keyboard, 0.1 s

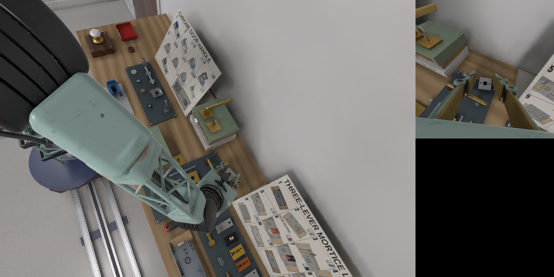R 209 811 202, 47 72 52, 73 3 -69, 55. Base. Camera 891, 13 91 40, 99 -14 0

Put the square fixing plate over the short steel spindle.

> d1 f2 w1
